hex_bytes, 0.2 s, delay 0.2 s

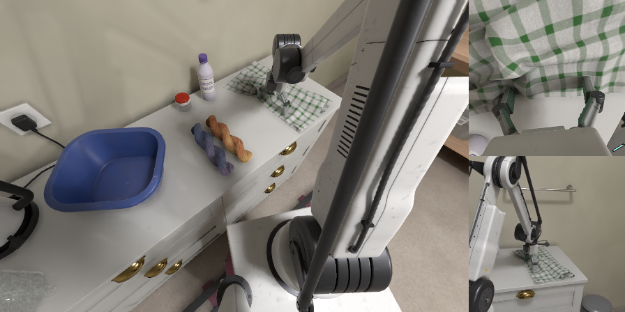R 164 564 601, -1 100 -1, 71 0 -70, 126. Camera 1386, 0 86 52, 100 0 0

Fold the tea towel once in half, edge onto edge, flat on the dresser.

9AA8317FF8108117FA00B
